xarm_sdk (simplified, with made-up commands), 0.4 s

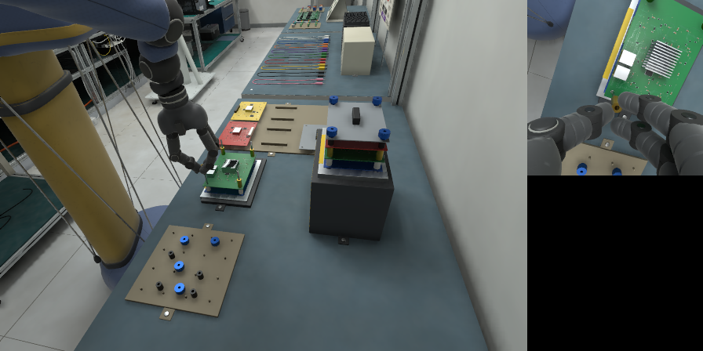R 437 -415 107, 10 3 -99, 99 1 10, 0, tips 0 -12 177, 15 12 178, -15 6 176. Base. Camera 570 -1029 538, 3 78 -62, 99 -10 -7
arm.set_servo_cartesian([436.5, -415.1, 107.2, 174.2, -1.7, 90.5])
arm.set_gripper_position(0)
arm.move_thumb(0.0, -12.3, 176.9)
arm.move_index(15.2, 12.4, 178.2)
arm.move_middle(-15.2, 5.7, 175.7)
base.move(0.0, 0.0, 0.0)

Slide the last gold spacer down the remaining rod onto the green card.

arm.set_servo_cartesian([436.0, -415.6, 71.4, 174.1, -1.7, 90.5])
arm.move_thumb(0.0, -7.1, 175.0)
arm.move_index(15.2, 2.5, 174.4)
arm.move_middle(-15.2, 5.4, 175.5)
